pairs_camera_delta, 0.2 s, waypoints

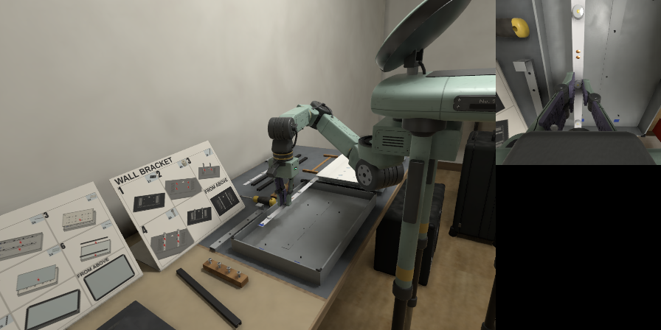R 126 117 977, 9 93 35, 80 14 -59, 12. Base. Camera 548, -9 -94 -34

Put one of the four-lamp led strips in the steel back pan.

position x=+5 y=+35 z=-6 rotation rx=-0.6 ry=-0.4 rz=-0.4 grip=-12 | base forward=-1 left=+0 turn_left=+0.0
